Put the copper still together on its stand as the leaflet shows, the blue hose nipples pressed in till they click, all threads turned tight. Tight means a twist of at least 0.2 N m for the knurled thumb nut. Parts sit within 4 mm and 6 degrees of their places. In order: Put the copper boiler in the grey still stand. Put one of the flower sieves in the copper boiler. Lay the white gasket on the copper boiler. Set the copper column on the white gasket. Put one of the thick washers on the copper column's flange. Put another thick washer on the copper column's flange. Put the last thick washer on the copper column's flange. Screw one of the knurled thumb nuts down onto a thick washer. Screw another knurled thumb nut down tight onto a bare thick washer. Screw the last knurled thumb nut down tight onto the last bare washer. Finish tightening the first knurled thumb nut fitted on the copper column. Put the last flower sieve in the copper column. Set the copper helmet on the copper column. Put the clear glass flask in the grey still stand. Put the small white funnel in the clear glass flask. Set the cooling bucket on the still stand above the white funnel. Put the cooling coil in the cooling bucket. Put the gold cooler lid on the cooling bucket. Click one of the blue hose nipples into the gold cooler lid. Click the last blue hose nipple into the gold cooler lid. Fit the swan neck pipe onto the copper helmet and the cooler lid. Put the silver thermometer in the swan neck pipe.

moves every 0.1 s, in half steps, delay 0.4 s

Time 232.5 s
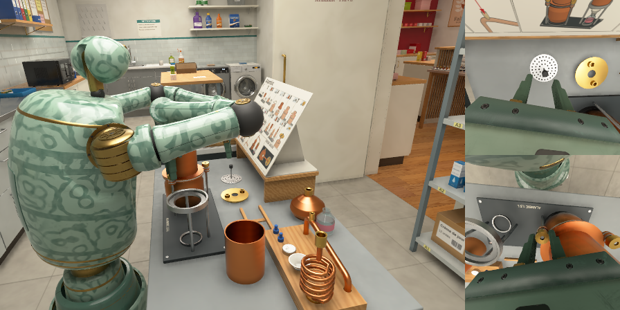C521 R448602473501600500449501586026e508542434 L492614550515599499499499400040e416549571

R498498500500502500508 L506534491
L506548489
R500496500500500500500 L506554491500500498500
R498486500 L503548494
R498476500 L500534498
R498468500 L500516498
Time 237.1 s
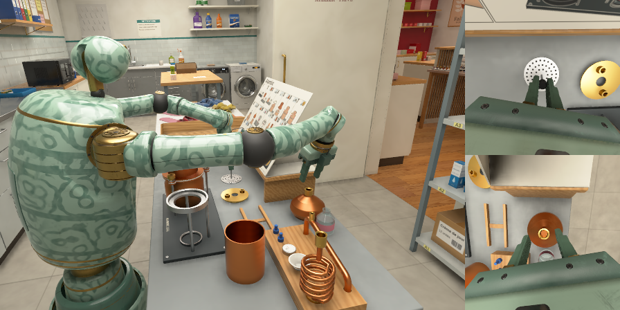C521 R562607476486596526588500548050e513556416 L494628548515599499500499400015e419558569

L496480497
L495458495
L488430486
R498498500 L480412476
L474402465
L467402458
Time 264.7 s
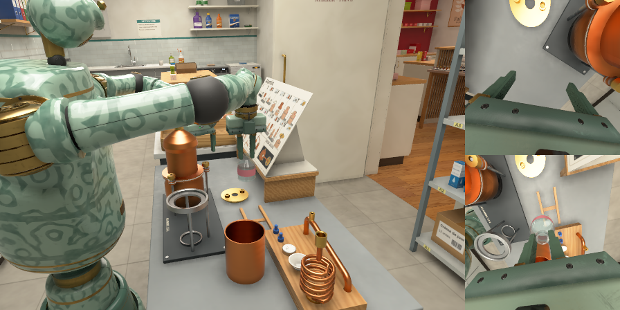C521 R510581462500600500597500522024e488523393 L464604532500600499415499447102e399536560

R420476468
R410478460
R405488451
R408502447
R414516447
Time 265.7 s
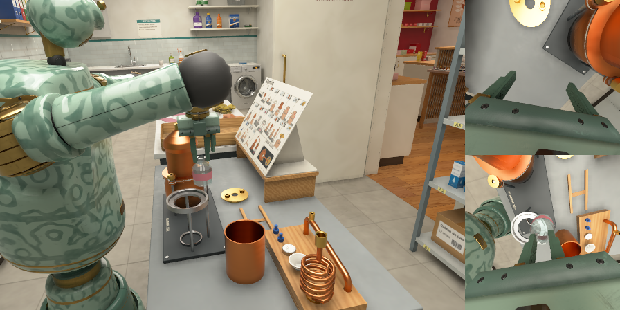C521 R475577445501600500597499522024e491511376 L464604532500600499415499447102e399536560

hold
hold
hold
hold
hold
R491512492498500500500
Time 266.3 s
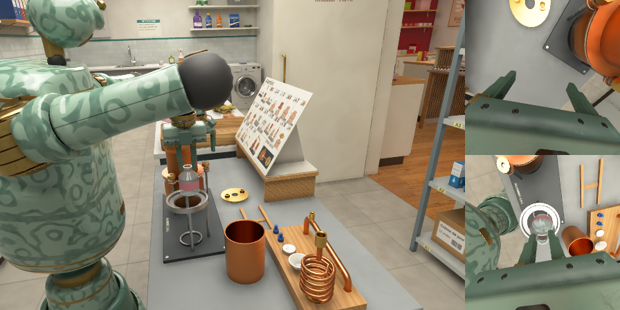C521 R468581440500600500597500522024e491511373 L464604532500600499415499447102e399536560

R484526487
R488548490
R497564495
R500574498
R500578498
R498580500
R498578500
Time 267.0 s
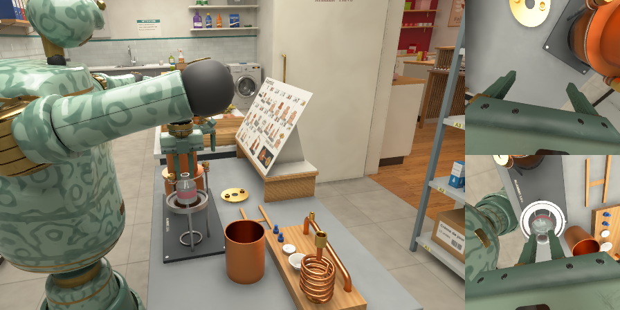C521 R466588438501600499597500522024e492514374 L464604532500600499415499447102e399536560

R500572498
R500566498
R500550498
R498536500
R498526500
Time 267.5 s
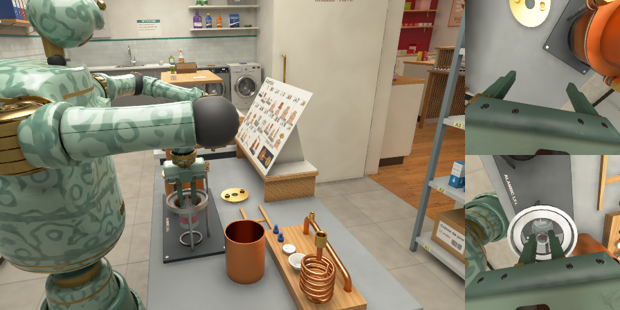C521 R466609438500600499597500522024e493529376 L464604532500600499415499447102e399536560

R498520500
R500512500
hold
hold
hold
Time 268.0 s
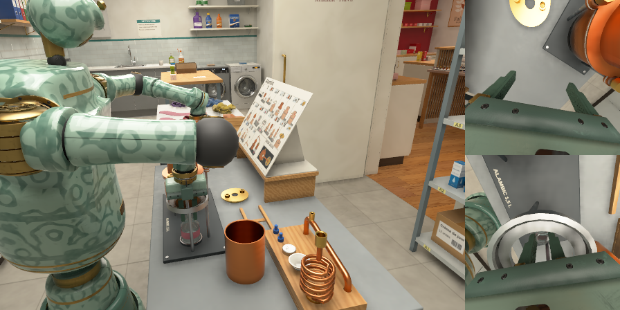C521 R466620438500600499597500522024e493539377 L464604532500600499415499447102e399536560

hold
R500502498500500500510
R500502498500500500509
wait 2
R498490500
R498478500
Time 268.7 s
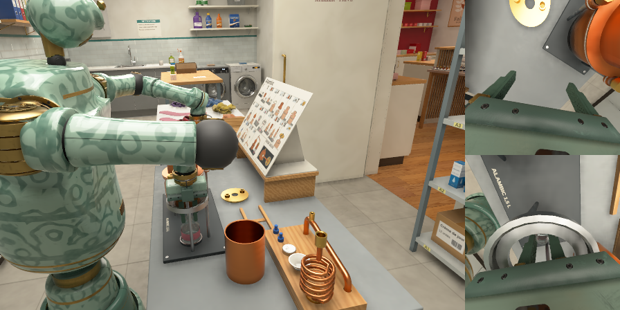C521 R466621438500600499597500523032e493540377 L464604532500600499415499447102e399536560

R500464500
R500452500e503470496
R498442500e503460494
R500432500e501452496
R509426495e500446488
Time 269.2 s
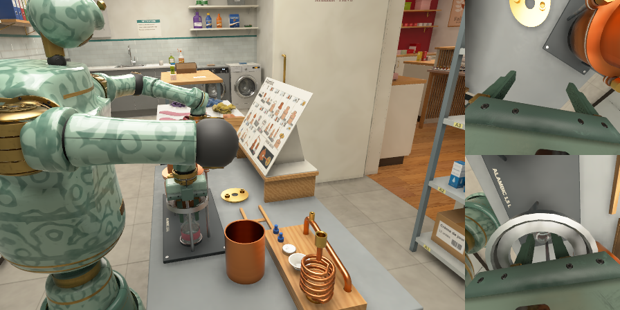C521 R466619438500600499597500523033e493538377 L464604532500600499415499447102e399536560

R520422489500504500500e498444479
R540430479500508500500e499452461
R565446467498514500500
R584464458500516500494
R593476453500518500500
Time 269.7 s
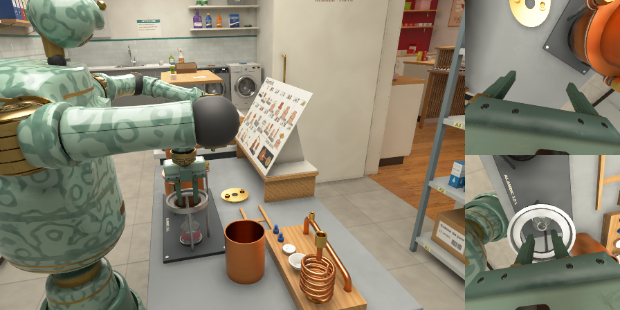C521 R467604438501600499597499522033e493527375 L464604532500600499415499447102e399536560

R596488450500520500495
R596500450498520500500
R596510450498520500495
R596516452500520500500
R596522452500520498495
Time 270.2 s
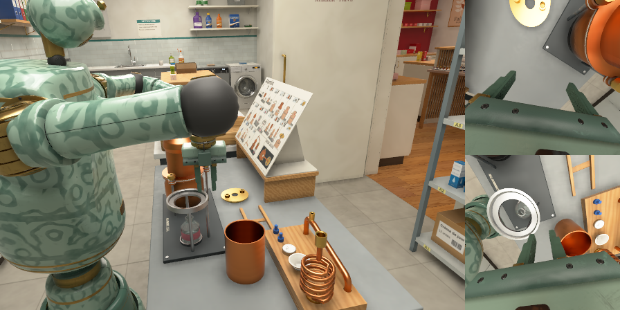C521 R484591429500600500599500511027e493519360 L464604532500600499415499447102e399536560

R593526453500518498500
R591532453500518498500
R589540455500518498500
R580554459500516498500
R569570463498514498500
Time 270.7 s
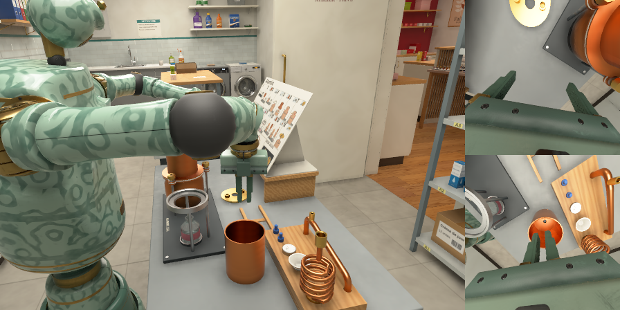C521 R509594416500600499600500493012e492524348 L464604532500600499415499447102e399536560

R560580468498512498500
R551582474500510498500
R540572481500508498500
R529554487500506498500
R517532493501504496500
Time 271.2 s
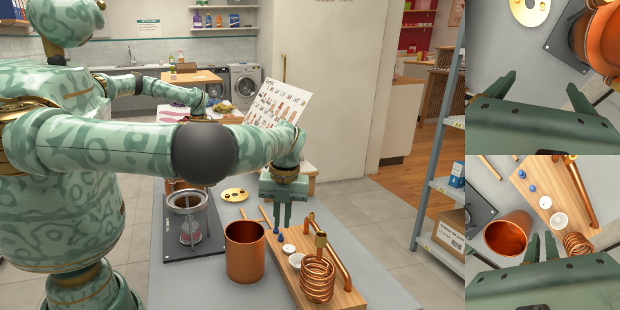C521 R531606405499600499598501478012e492533347 L464604532500600499415499447102e399536560

R506514499
hold
hold
hold
hold
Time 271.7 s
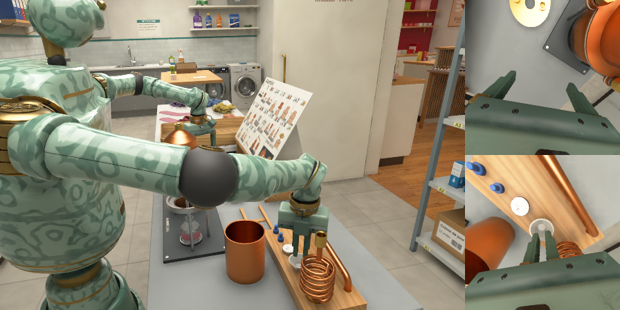C521 R540622400499600499596500471012e492544352 L464604532500600499415499447102e399536560

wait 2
R498510502
R495520505500500502500
R495524505
R497520504
R500512500
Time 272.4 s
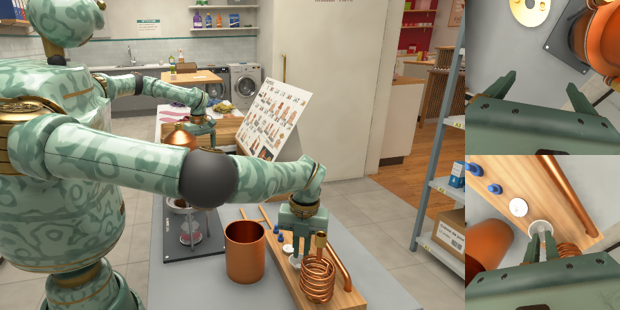C521 R541623400501600499596499471012e492544352 L464604532500600499415499447102e399536560

R500504498500500498512
hold
R498496500500500500500
hold
hold
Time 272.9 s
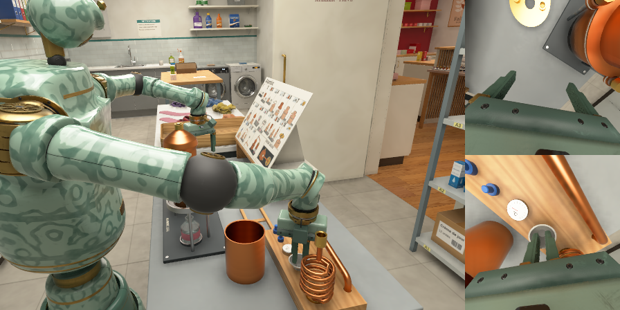C521 R540628400500600499596500471012e492547354 L464604532500600499415499447102e399536560

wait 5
R498486500
R498472500
R498456502
R493446505e502464486
R480426511e503450482
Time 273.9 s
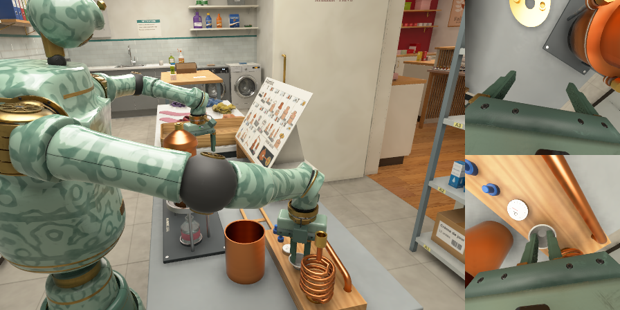C521 R540627401500600499596500471019e492547354 L464604532500600499415499447102e399536560

R467408515e500440476
R453400522e498436477
R442404529
R433410535
R427418536
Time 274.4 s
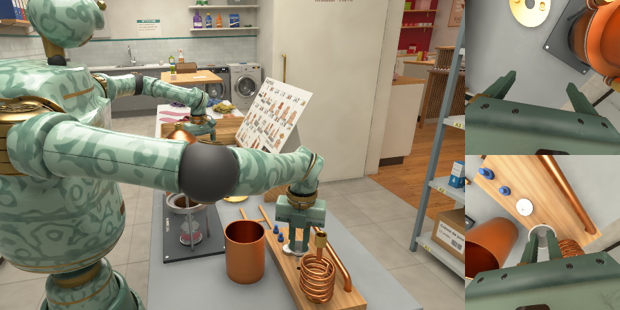C521 R538616402500600499596500471019e492540350 L464604532500600499415499447102e399536560

R416434540
R405450544
R398464549
R398474551
R395482553
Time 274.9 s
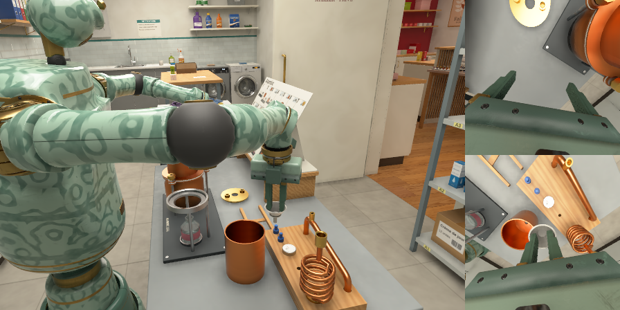C521 R524592409501600499596499471019e491524346 L464604532500600499415499447102e399536560

R395488553
R393496553
R394506551
R400518548
R407528545
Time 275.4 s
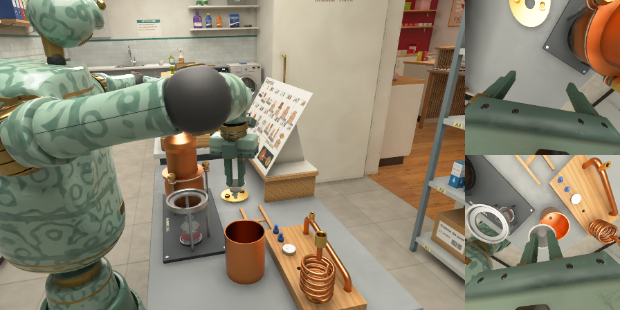C521 R498583422501600499596499471019e491514352 L464604532500600499415499447102e399536560

R429526536
R451520526
R474510512
hold
hold
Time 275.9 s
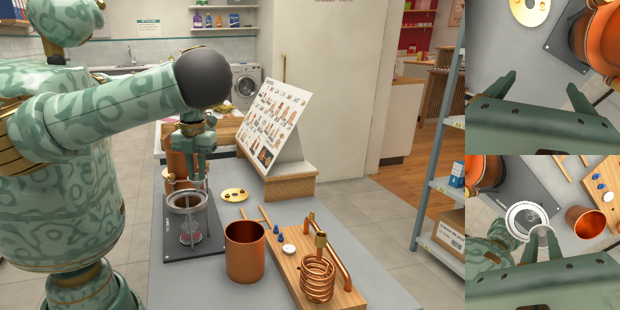C521 R473585434501600499596499471019e491510369 L464604532500600499415499447102e399536560

hold
hold
R500500500
hold
hold
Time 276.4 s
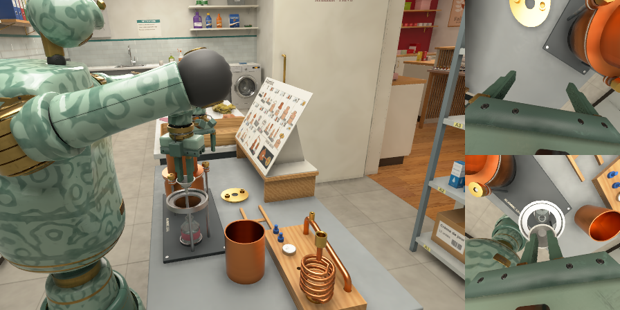C521 R466588438500600499596499471019e491511374 L464604532500600499415499447102e399536560

hold
R498516502
R497534504498500498500
R498554502
R500564500
R500564498
R498556500
R498542500
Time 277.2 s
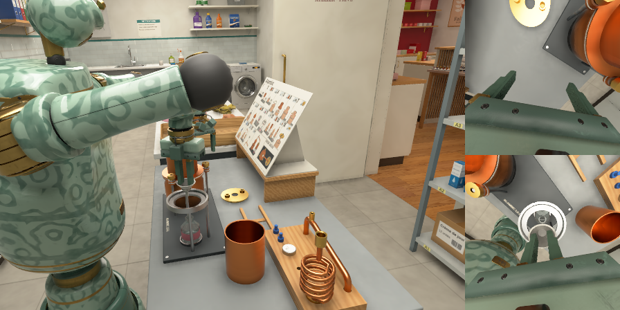C521 R466592438501600499596499471019e491513376 L464604532500600499415499447102e399536560

R500530500
R500528500
R500530500
R500528500
R498520500
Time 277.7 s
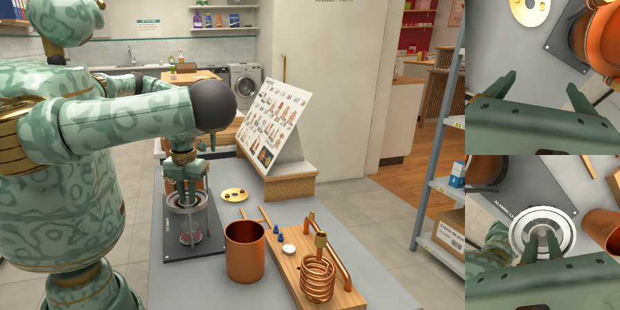C521 R466607438501600498596499471020e492523379 L464604532500600499415499447102e399536560

R498510500
hold
R500502498
hold
hold
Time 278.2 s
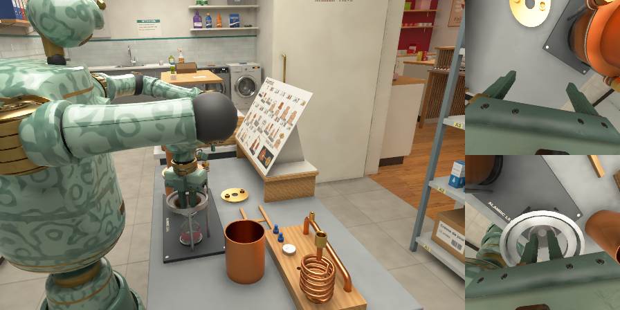C521 R466614438501600498596498471020e492529380 L464604532500600499415499447102e399536560

R500500498500500500493
hold
R500498500
R498494500
R498480500
R498464500
R500448500
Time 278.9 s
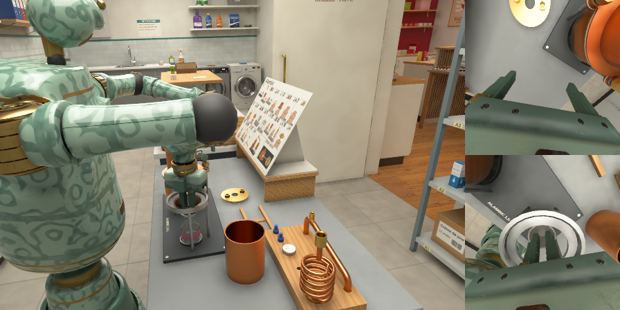C521 R466614438501600498596499471013e493529380 L464604532500600499415499447102e399536560

R503440496
R517438487
R535438476500500500515
R556448459
R575462444500500500523
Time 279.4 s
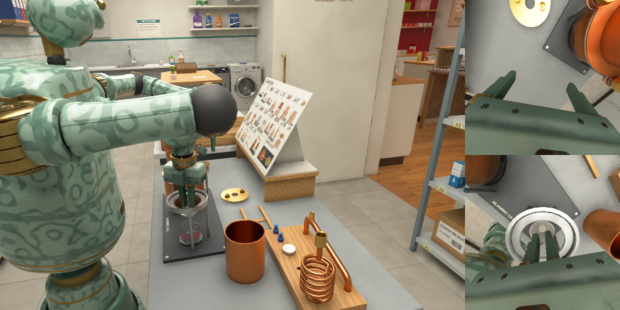C521 R466607438501600499596498471013e492524379 L464604532500600499415499447102e399536560

R586480438
R588496436500500502513
R586520438
R582542439500500500500
R574552446
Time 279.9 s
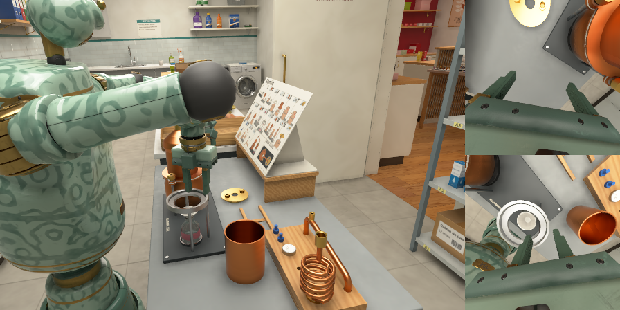C521 R477593430501600499596499471047e492515365 L464604532500600499415499447102e399536560

R567552451
R551542462
R535530474
R518514487
hold
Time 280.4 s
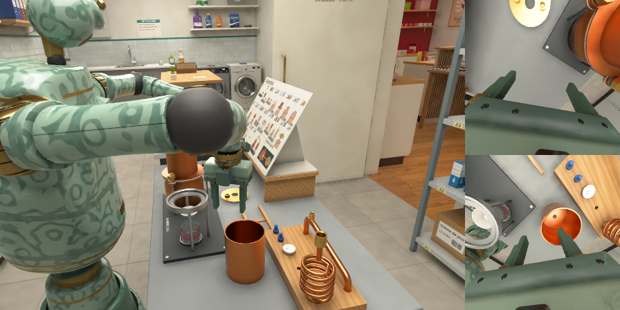C521 R499600415500600500596500471060e491522347 L464604532500600499415499447102e399536560

hold
R498500500
hold
hold
hold
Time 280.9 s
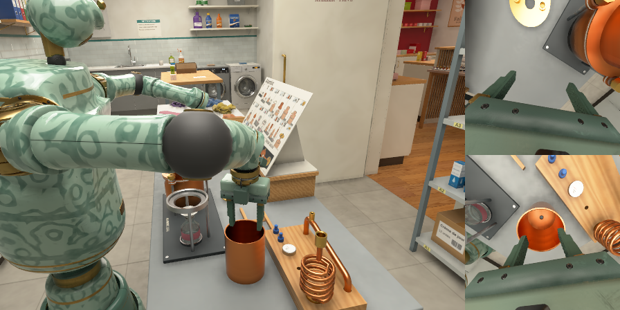C521 R507606409500600499596500471060e491528343 L464604532500600499415499447102e399536560

R495510503
R493524503
R496534501
R498534500
R498532500
R500522500
R500512500
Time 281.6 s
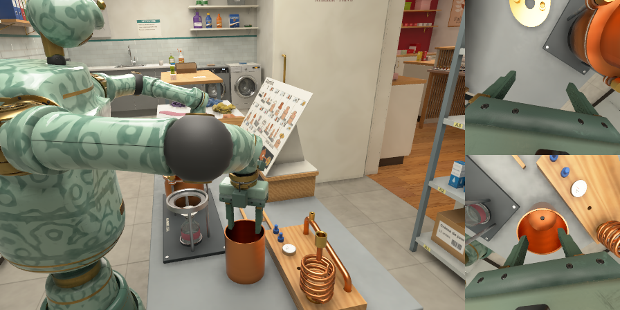C521 R506610409500600499596500471060e491529344 L464604532500600499415499447102e399536560

R500502500502502500530
hold
R498496500500500500500
hold
hold
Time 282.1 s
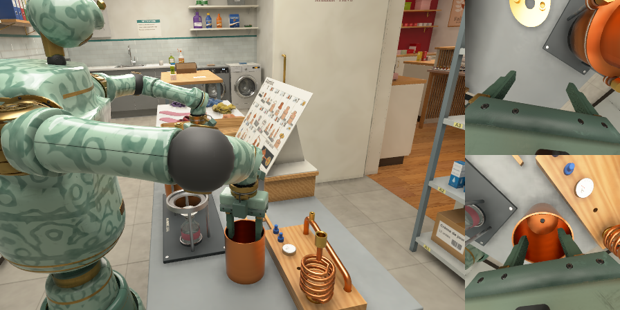C521 R506616409500600499596500471060e491534345 L464604532500600499415499447102e399536560

hold
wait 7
R498478500
R495458503
R488432508
R479416515
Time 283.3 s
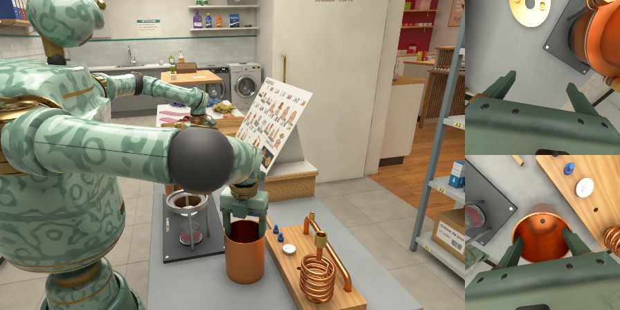C521 R506616409500600500596500471078e491534344 L464604532500600499415499447102e399536560

R474404522
R469400527
R467398527
R465400526
R465400528
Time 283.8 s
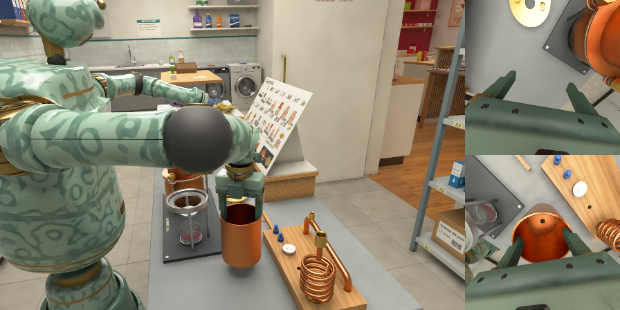C521 R503601411500600499596500471079e491526344 L464604532500600499415499447102e399536560

R462402532
R453418537
R444440543
R434472554
R425498560502500500503
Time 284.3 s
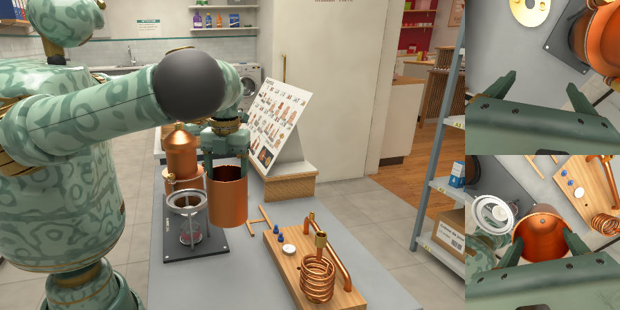C521 R495576418500600499596500470079e489509348 L464604532500600499415499447102e399536560

R422516562
R429520557
R444516543
R463512528500500500500
R480506513
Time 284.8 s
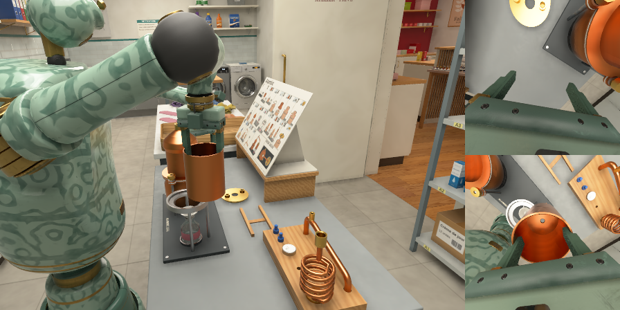C521 R479568431500600500596500470078e487498359 L464604532500600499415499447102e399536560

R493500505
hold
hold
hold
hold
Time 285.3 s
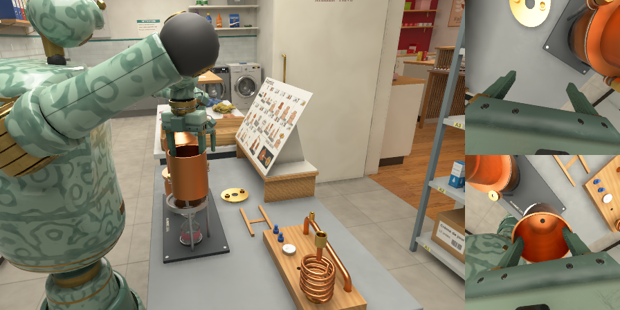C521 R469572440500600500596500470078e486498373 L464604532500600499415499447102e399536560

hold
R489504494
R481514491
R483520491
R490520496
R496520497
R498516498
R498508500
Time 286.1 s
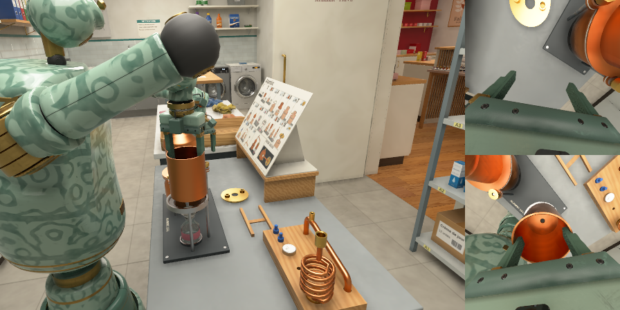C521 R467574439500600500596500470078e486498373 L464604532500600499415499447102e399536560

R500500500
R500498500
hold
hold
R498496500500500500490
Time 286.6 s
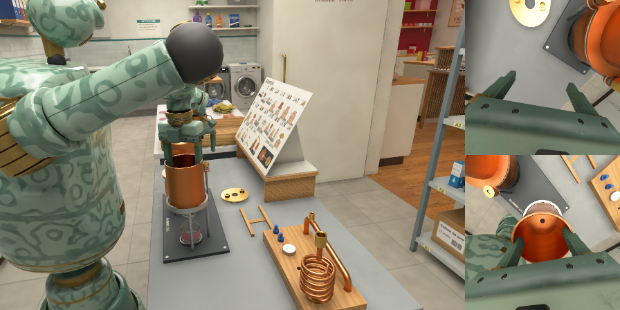C521 R466579438500600500596500470077e487501374 L464604532500600499415499447102e399536560

R498494500500500500490
R500496500500500500495
R500496498
R498482498
R500462498
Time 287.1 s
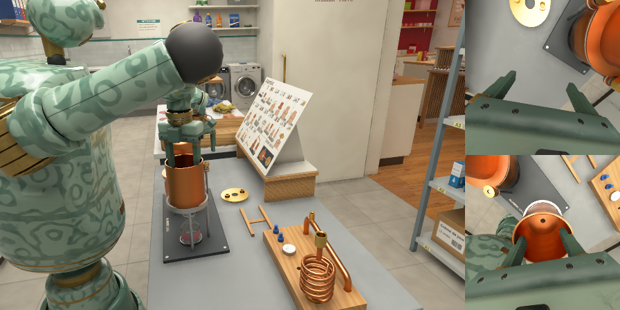C521 R466578438500600500596500470067e487501374 L464604532500600499415499447102e399536560

R505446495
R514436488502500498500
R535440474504500499500
R556452457506500499497
R574470446506500499497
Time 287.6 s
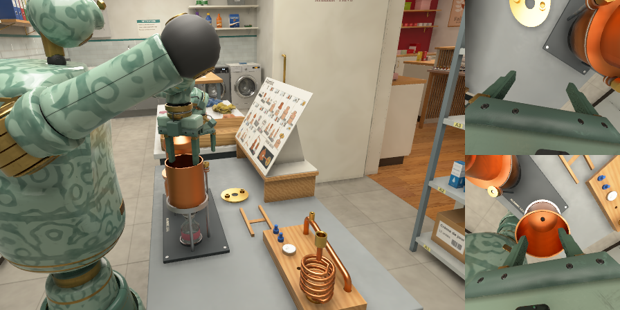C521 R467573438500600500596500470062e486498373 L464604532500600499415499447102e399536560

R584482439507500497500
R588494436509500495500
R586502436509500495494
R586512436509500497500
R586520436507500497497
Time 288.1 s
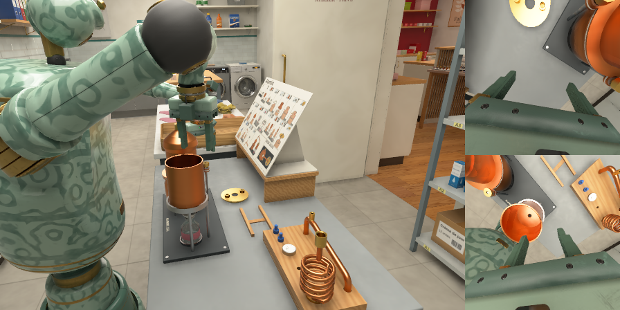C521 R479561429501600505596500470059e485495357 L464604532500600499415499447102e399536560

R586526438507500495500
R584528439507500495497
R582532439509500495500
R582536439509500495500
R581538441509500495500
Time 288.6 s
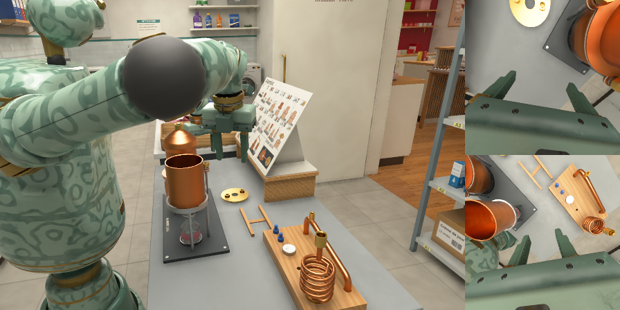C521 R502564412503599513596501471050e484506336 L464604532500600499415499447102e399536560

R581540441507500497500
R579542441507500497500
R579544443507500495500
R574544446509500495500
R569542451507502495500
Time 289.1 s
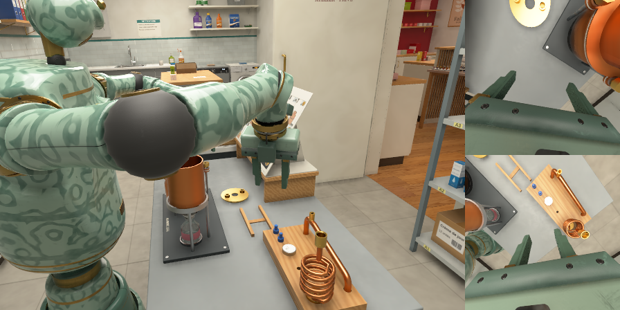C521 R523573396506598520596500471047e482518325 L464604532500600499415499447102e399536560

R553532463505502495500
R537522476505500497500
R518510489
R507502497
hold
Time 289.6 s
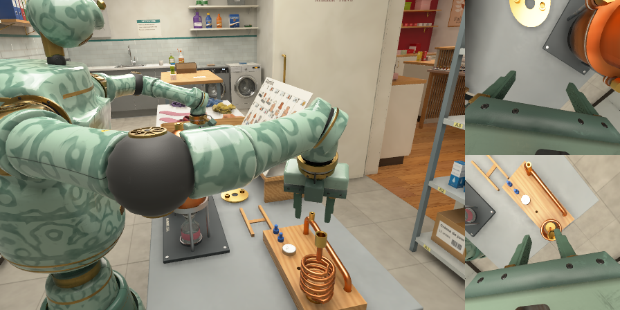C521 R542584382508596526596500471047e481528322 L464604532500600499415499447102e399536560

hold
hold
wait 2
R497514504
R495532505
R495544505
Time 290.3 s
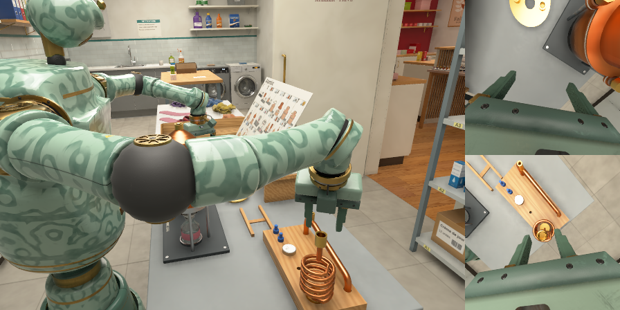C521 R546586379509596528596500472047e482530323 L464604532500600499415499447102e399536560

R498544502
R498538500
R498528498
R500514500
hold
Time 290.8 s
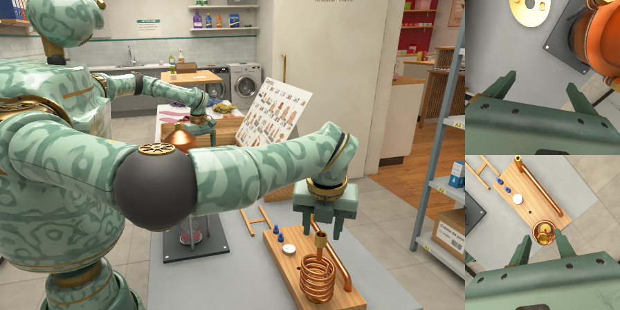C521 R545593380508596528596500472047e482533323 L464604532500600499415499447102e399536560

hold
R498498500498500500460
R498498500498500500460
R500498500500500500468
hold
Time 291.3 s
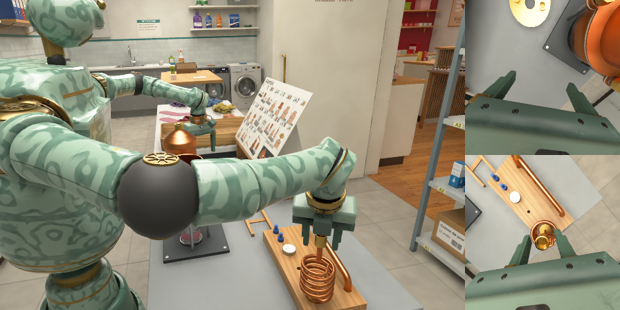C521 R545598380509596528596500471047e482536324 L464604532500600499415499447102e399536560

hold
hold
hold
hold
hold
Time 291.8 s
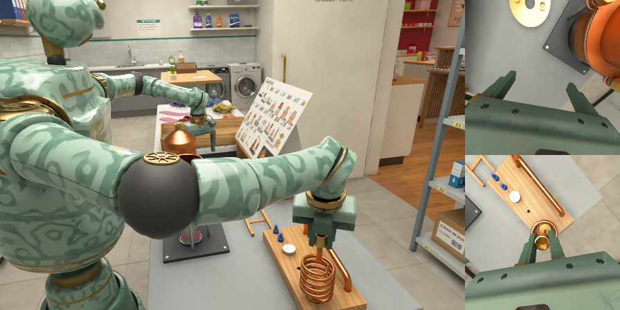C521 R545598380508596527596500471024e482536324 L464604532500600499415499447102e399536560

hold
R498486500
R498472500e499480496
R498458502
R493446505
R483428513
R470414523
R451410534
R438414544
R430416551
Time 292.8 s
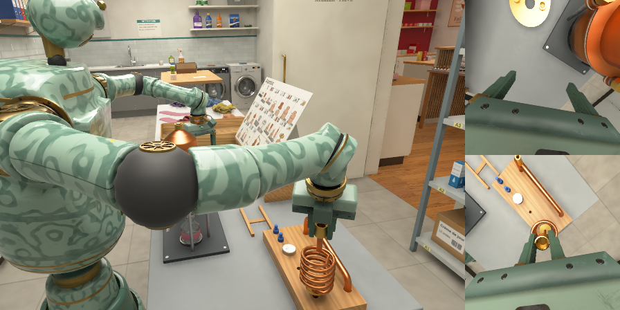C521 R545591381508596527596500471024e482532323 L464604532500600499415499447102e399536560

R430420553
R428420554
R428422554e494446511
R425422556
R423424556
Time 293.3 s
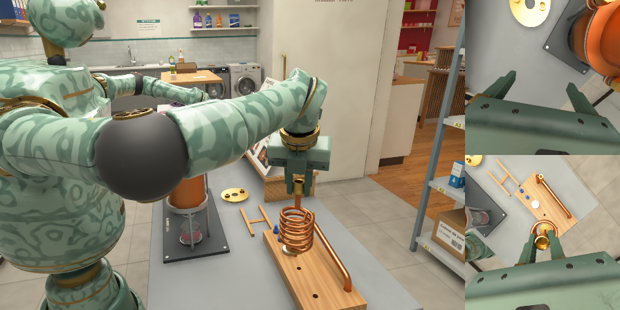C521 R533570390509596527596499471024e480522321 L464604532500600499415499447102e399536560

R423426556
R425428556
R421430559
R418432561
R416434561
